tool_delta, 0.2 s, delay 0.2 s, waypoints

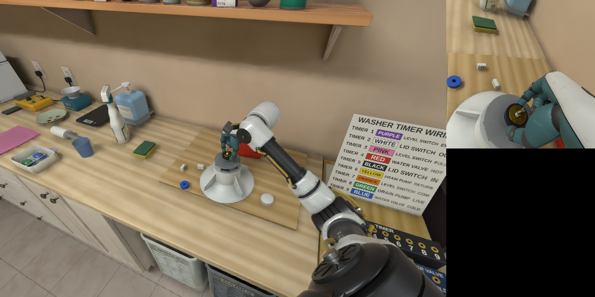R 17 478 536, -15 99 -9, -51 0 86, 21, tips 15 22 125, 15 71 126, 6 44 73, -10 40 65, -21 39 58. Base. Head -35 40. Camera 1537, 0 65 76, 100 0 0

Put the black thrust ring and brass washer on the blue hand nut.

R513502458500499501485t500513497i501487497m500500496r500500496l501501496 B500500500 E502501
